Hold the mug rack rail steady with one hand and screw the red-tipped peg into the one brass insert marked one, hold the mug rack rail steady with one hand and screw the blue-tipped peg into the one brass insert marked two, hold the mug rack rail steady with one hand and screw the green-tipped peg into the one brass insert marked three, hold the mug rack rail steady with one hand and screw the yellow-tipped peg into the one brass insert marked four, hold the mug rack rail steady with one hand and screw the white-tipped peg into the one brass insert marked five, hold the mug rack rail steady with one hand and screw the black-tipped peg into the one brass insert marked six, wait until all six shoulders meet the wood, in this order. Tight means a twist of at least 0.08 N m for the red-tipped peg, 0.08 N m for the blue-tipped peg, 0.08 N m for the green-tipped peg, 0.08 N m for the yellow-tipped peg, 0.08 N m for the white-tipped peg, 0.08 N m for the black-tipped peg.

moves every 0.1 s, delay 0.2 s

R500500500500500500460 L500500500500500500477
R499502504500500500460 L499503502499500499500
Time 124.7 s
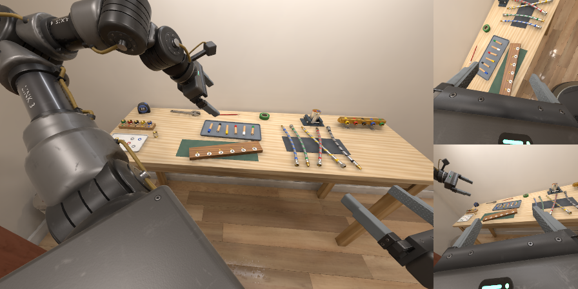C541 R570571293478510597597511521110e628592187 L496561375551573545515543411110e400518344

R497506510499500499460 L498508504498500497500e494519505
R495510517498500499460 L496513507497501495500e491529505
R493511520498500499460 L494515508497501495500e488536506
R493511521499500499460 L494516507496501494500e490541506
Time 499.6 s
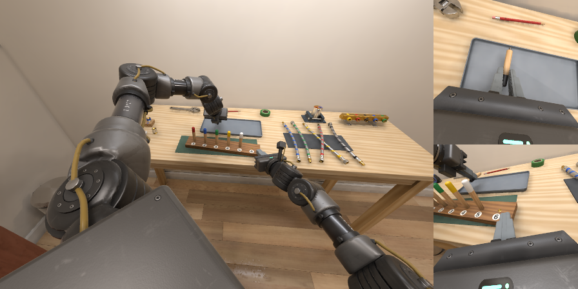C541 R544627384482533593598500519000e573597259 L501623442514577563598497481013e439548373

L505486495497487486500
L506487494497487486500
L507488493497486486500
L508488492497486486500
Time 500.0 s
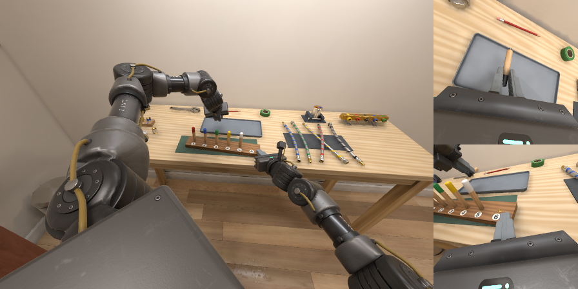C541 R544627384482533593598500519000e573597259 L503617440517576563598479499013e436548372

L509490490497487486500
L509491489497487486500
L509492490496487486500
L509493489496487486500
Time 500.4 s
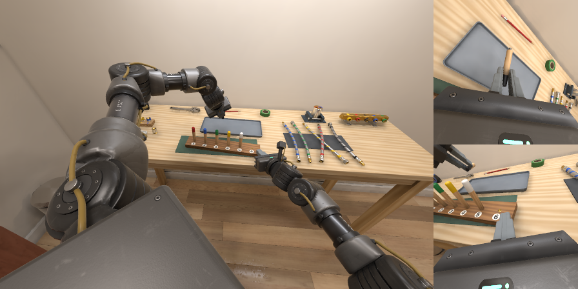C541 R544627384482533593598500519000e573597259 L506612436521575563589459520013e435547372

L510494489496487486500
L510494488496487486500
L510494488495487487500
L510495488495487486500e502496500
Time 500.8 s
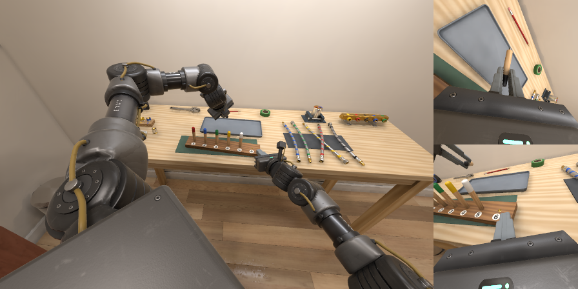C541 R544627384482533593598500519000e573597259 L510608431524574563573443538013e434547372

L511495488495487486500
L511496488496488486500
L511497487495488486500
L510498487495487486500
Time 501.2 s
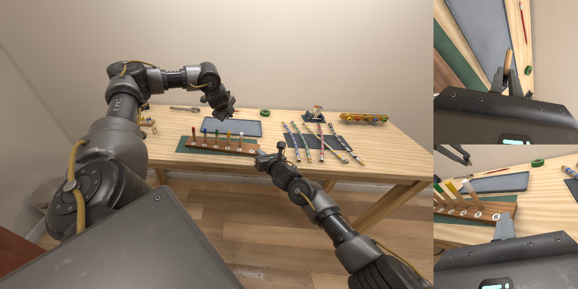C541 R544627384482533593598500519000e573597259 L514605425527573563551434555013e435546372

L510498487495487486500
L511498487494488486500
L511498487494488486500
L511499487494487486500
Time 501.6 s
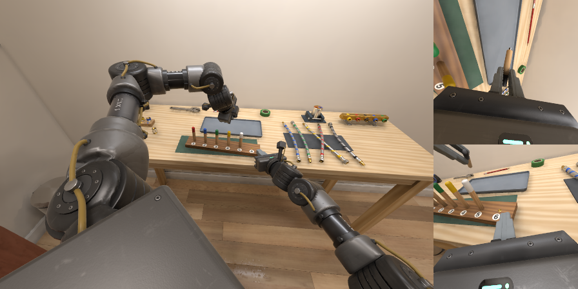C541 R544627384482533593598500519000e573597259 L518604419530571563525430567013e436546372

L511499488494487486500
L511500487494488486500
L510501487494488486500
L511501487494488486500e507496501
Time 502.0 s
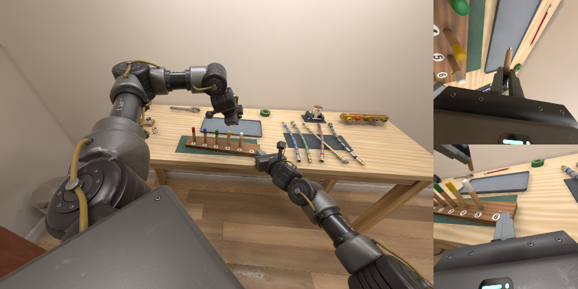C541 R544627384482533593598500519000e573597259 L522603414533570563500433574013e439546373

L511500487493488486500
L511501487493488486500
L511502487493488486500
L511503487493488486500
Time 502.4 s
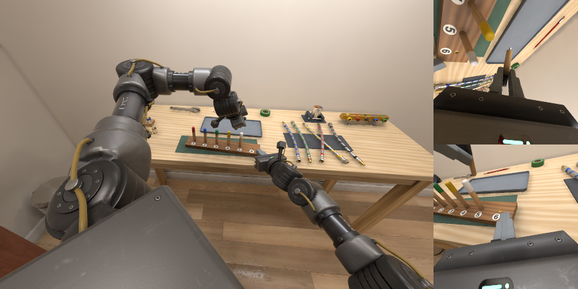C541 R544627384482533593598500519000e573597259 L526603408536569563471445578013e441545373

L510504487493488486500
L510504487493488486500
L510505488493489486500
L510507488492489486500
